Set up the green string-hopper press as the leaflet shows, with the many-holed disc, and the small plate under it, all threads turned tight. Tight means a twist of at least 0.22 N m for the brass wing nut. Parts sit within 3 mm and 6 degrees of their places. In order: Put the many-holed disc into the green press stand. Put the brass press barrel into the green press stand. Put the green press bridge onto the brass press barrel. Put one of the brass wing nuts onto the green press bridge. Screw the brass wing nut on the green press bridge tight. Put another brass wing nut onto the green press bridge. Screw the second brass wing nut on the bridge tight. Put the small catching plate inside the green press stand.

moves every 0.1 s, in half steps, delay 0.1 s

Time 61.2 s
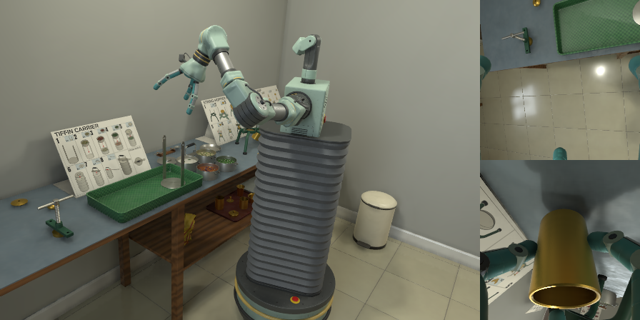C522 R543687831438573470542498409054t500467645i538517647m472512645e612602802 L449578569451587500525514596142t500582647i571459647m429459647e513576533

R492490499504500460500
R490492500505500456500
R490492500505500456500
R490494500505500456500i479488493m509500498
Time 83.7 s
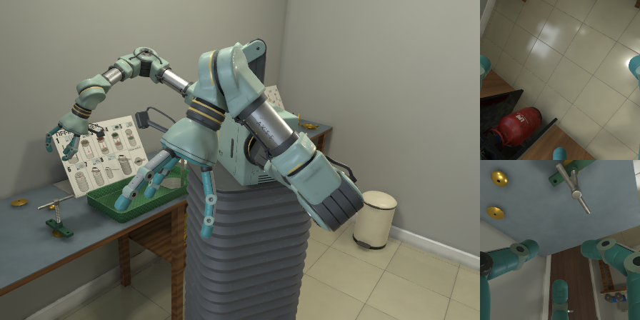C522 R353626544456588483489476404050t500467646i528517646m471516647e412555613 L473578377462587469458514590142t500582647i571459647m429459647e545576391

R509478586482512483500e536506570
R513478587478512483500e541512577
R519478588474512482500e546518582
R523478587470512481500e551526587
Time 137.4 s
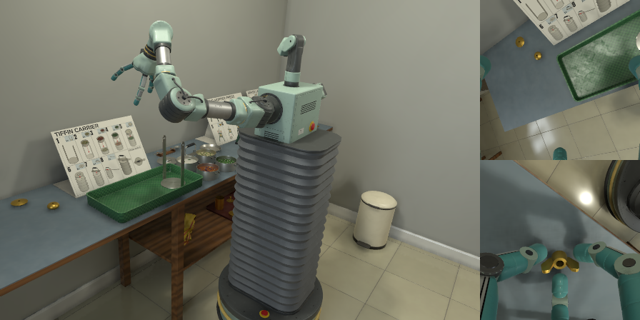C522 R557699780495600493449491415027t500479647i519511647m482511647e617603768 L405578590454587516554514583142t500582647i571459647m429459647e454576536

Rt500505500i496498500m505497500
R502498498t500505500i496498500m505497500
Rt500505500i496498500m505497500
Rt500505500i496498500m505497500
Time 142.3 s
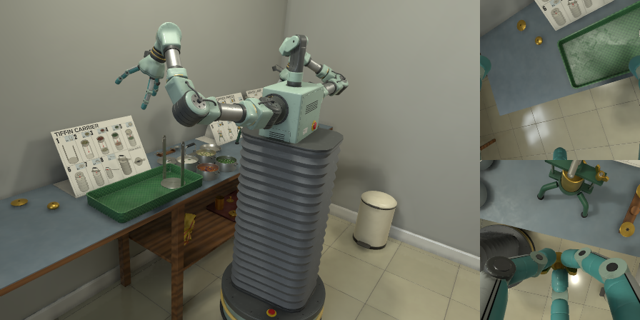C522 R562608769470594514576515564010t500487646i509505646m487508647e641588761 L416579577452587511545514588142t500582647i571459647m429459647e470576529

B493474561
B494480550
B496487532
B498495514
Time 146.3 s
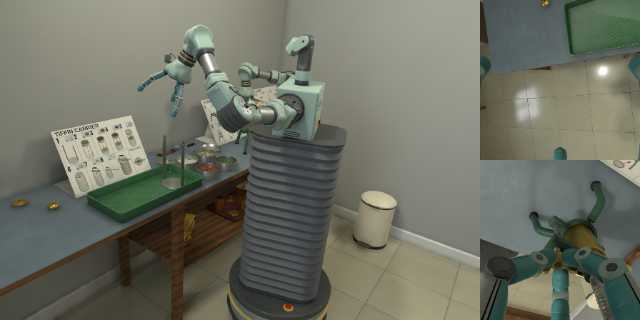C522 R517641784506600504564493577010t500487646i509505647m487508646e583594792 L439578558451587501527514595142t500582647i571459647m429459647e501576521

R502500498
R500504498502498500500
R500510498
R500512498
R502512498
R502512498
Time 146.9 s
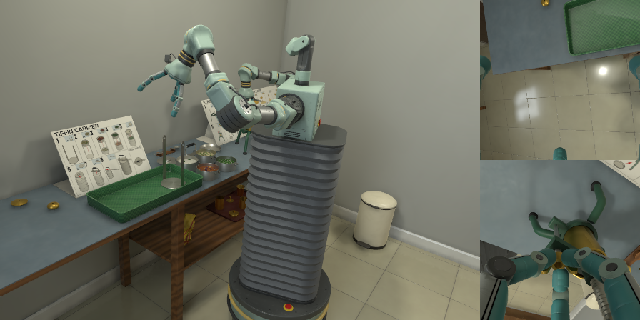C522 R517642784506600505563493577010t500487646i509505647m487508646e582595792 L439578558451587501527514595142t500582647i571459647m429459647e501576521

R502510498
hold
hold
Ri491497495m512490492
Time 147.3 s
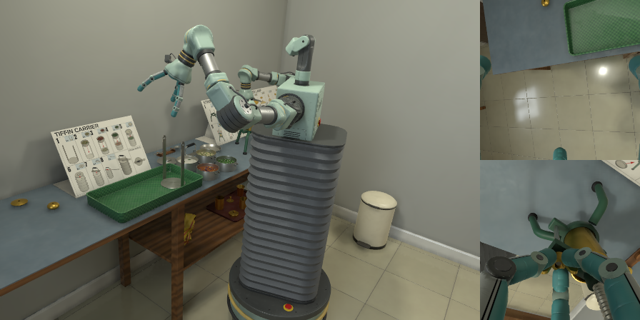C522 R517644783506600505563493577010t500487646i509505647m487508646e583595792 L439578558451587501527514595142t500582647i571459647m429459647e501576521

Ri492497496m511490493
hold
Ri492497496m512490492
R502498498t500504498i496499498m506495496
R507498495502502500500t500501500i499500500m501500500
R507500495503502496500t500498500i501501500m499501500
R505500495502502490500t500497500i502501500m498501500
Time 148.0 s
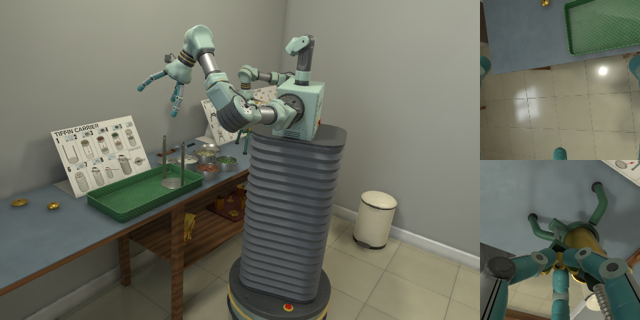C522 R517644783506600506563492577013t500486647i511506647m486509647e583595792 L438578558451587501527514595142t500582647i571459647m429459647e501576521

R501502496497500481500t500496500i503502500m496501500
R495504495490502470500t500492500i509505499m493503500
R490508497488502462500t500482500i517511499m487507500
R486508496487502455500t500478499i519512499m485508500e405478489 Le498500502
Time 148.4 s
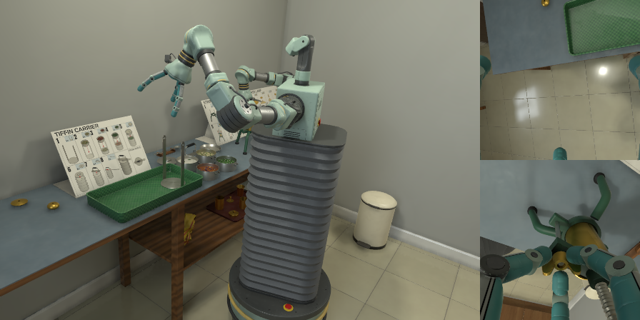C522 R517645783516599503563488577025t500479647i517509647m481511647e579595791 L439578558451587501527514595142t500582647i571459647m429459647e501576521

R485510494487502453500t500487500i512508500m490505500e401468485 Le498500502
R483512491487502453500t500496500i505503500e400462479
R482512487489502456500e397466474
R478512484488502458500t500501500e394470468
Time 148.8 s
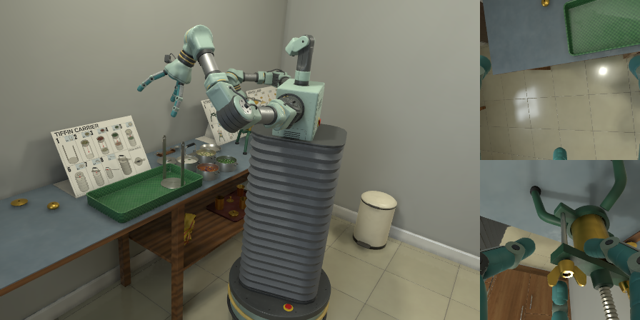C522 R515647781539592495559479578056t500463646i531518646m469518647e564591790 L438578558451587501527514595142t500582647i571459647m429459647e501576521

R472510486491500466500e400474464
R463508488e412480466
R458504498e430480469
R456500509
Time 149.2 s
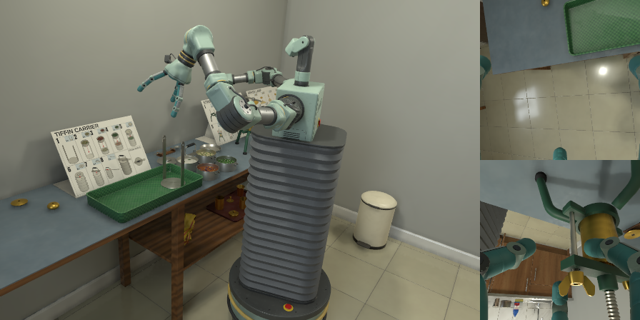C522 R510649779555583491555472579057t500464646i531518646m468519647e547586784 L438578558451587501527514595142t500582647i571459647m429459647e501577521

R462498523
R472498534
R487498543
R501498545m505499498
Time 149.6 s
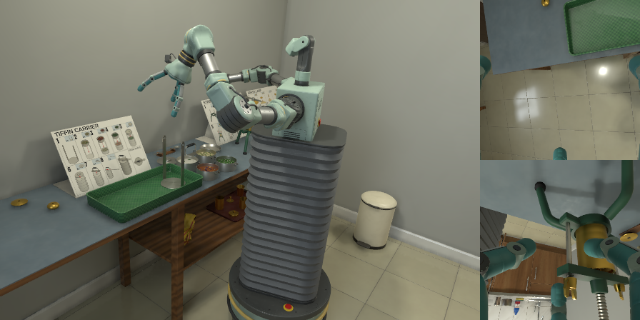C522 R505649782555583491555472579058t500464646i531518646m465518647e542585781 L439578558451587501527514595142t500582647i571459647m429459647e501576521

R520500543
R533500535500500500500m506502499
R545500523
R549498508m503504500
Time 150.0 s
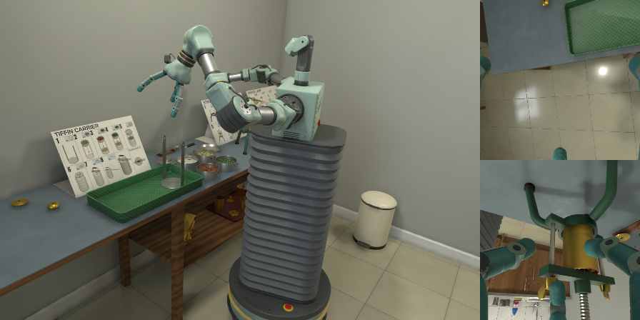C522 R507649788555583491555472578054t500464646i531518646m470515645e542584781 L438579558451587501527514595142t500582647i571459647m429459647e502576521

R548498489m501505501
R542498474m498504501
R530498462
R513498453m495502501
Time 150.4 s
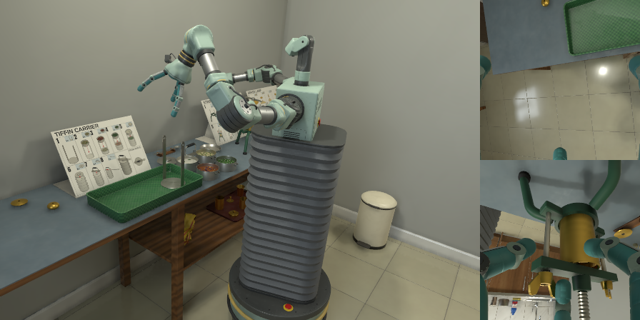C522 R514649787555583491555472579054t500464646i531518646m475520646e549584785 L439578558451587501527514595142t500582647i571459647m429459647e502576521

R497498453m494501501
R480498457
R469498467m494500501
R461498480m495498501
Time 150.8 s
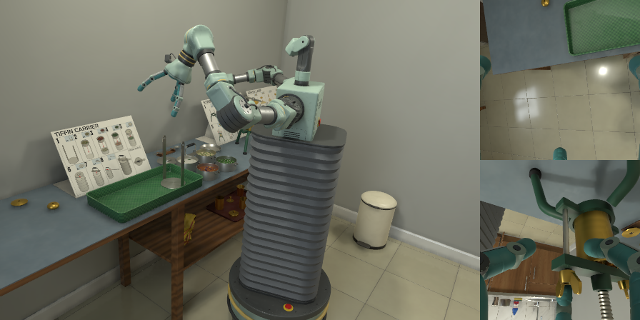C522 R513649781555583491555472579057t500464646i531518646m470523646e550585785 L439578558451587501527514595142t500582647i571459647m429459647e501576521

R458498496m497496501
R458498512m500494500
R465498527m502492499
R478498539m504492499
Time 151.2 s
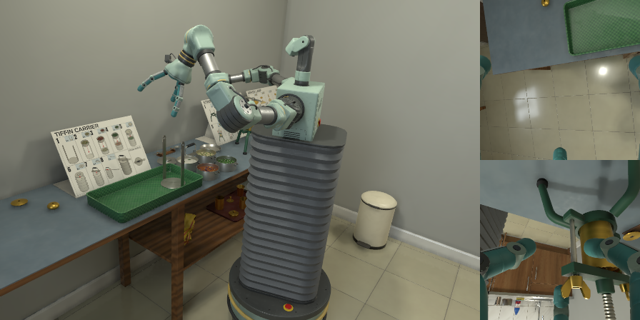C522 R507649780555583490555472579061t500464646i531518646m463522648e544585782 L439578558451587501527514595142t500582647i571459647m429459647e501576521

R493498545m506494498
R511498546m507497498
R526498540m507498498
R540498530
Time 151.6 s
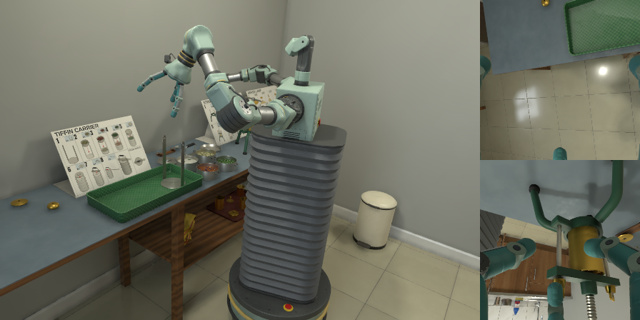C522 R505649786555583490555472578057t500464646i531518646m466513646e541584781 L438578558451587501527514595142t500582647i571459647m429459647e501576521

R546498517m504501500
R550500502m503503501
R547502485m501506501
R541502470m498507502
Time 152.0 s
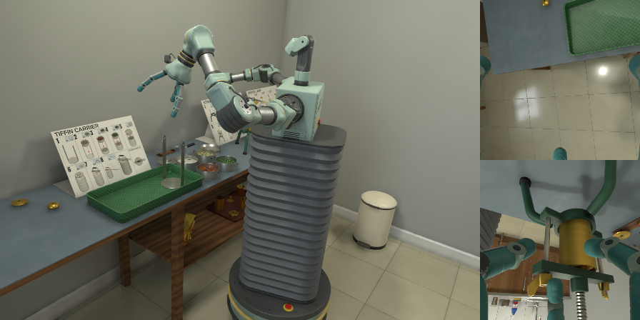C522 R511649789555583491555472579052t500464646i531518646m473510645e546583783 L438578558451587501527514595142t500582647i571459647m429459647e502576521

R527500458m497509502
R509498453m495507502
R493498454m494504501
R481498465m494502501
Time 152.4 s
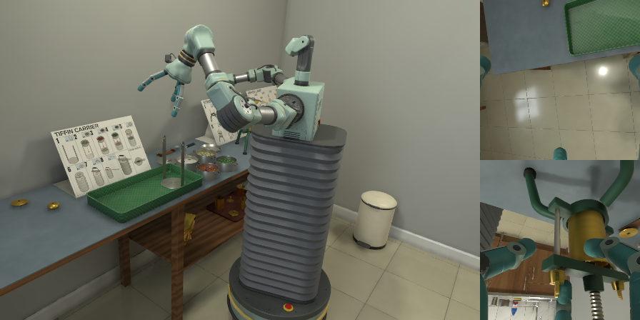C522 R515649784555583491555472579055t500464646i531518646m474522646e551584785 L439578558451587501527514595142t500582647i571459647m429459647e502576521

R478498474m495501501
R480496485e479508491
Rm498497500
R494496497m500495499
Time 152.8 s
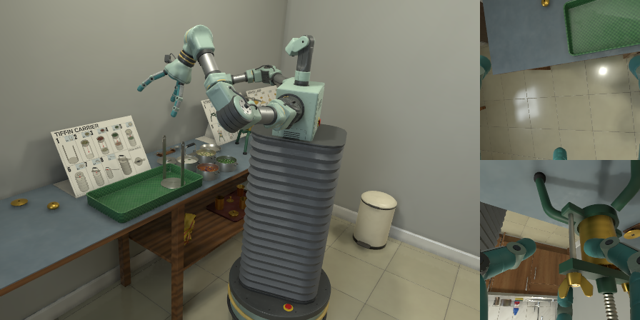C522 R511649780555583491555472579060t500464646i531518646m468526648e548585784 L438578558451587501527514595142t500582647i571459647m429459647e501576521

Rm501494499
Rm501493499
Rm501492499
Rm501491499
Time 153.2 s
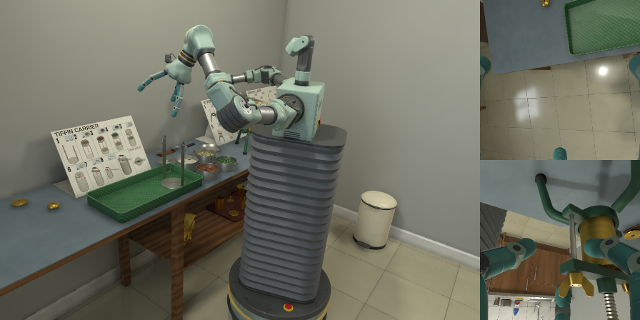C522 R511649780555583491555472579059t500464646i531518646m467523647e548585784 L439578558451587501527514595142t500582647i571459647m429459647e501576521

Rm502492499
Rm503493498
Rm504495498
Rm505496499
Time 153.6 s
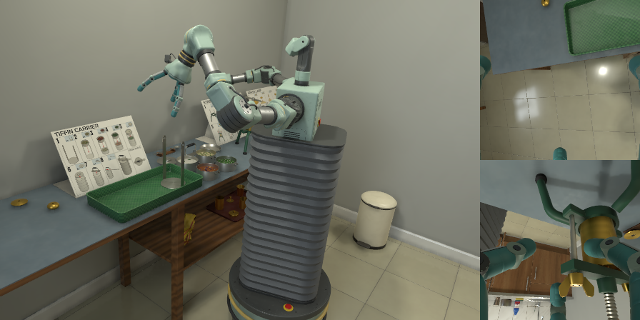C522 R511649780555583491555472579057t500464646i531518646m466516646e547585784 L439578558451587501527514595142t500582647i571459647m429459647e502576521

hold
Rm504498499
Rm504499499
hold
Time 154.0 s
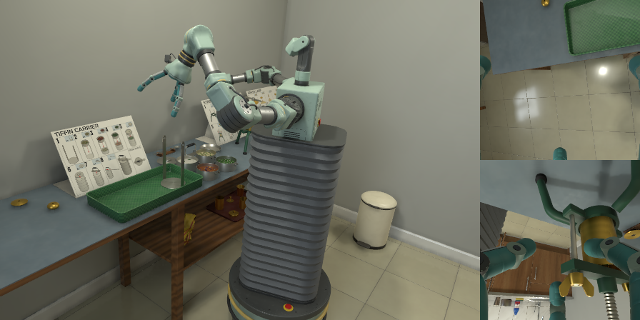C522 R511649780555583491555472579056t500464646i531518646m468515646e547585784 L439578558451587501527514595142t500582647i571459647m429459647e501576521

Rm504500500
R498498500m504501500
R486498502
R473498506m504501500
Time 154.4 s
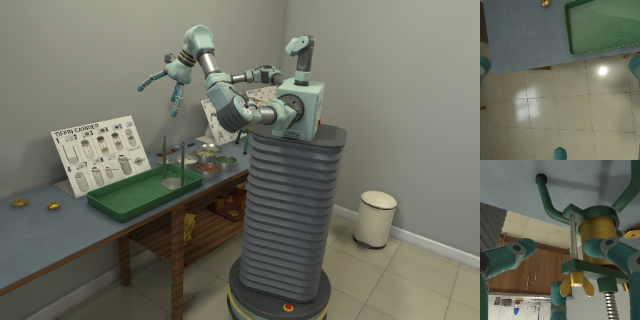C522 R510649779555583491555472579056t500464646i531518646m468516647e547585784 L439578558451587501527514595142t500582647i571459647m429459647e501576521

R465500517
R467500527
R480498539
R495498544
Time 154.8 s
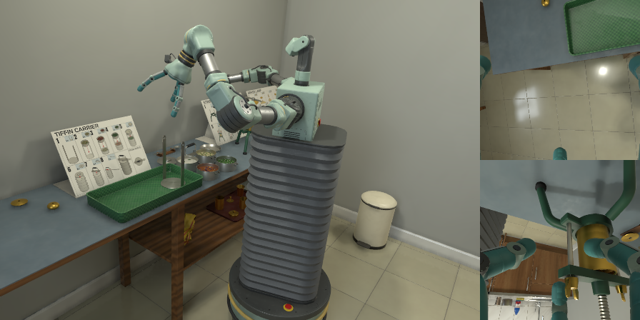C522 R505649782555583490555472578057t500464646i531518646m468518647e542585782 L438578558451587501527514595142t500582647i571459647m429459647e501576521

R515498545m505500498
R530498539
R542500527m503503499
R549498512m501504500
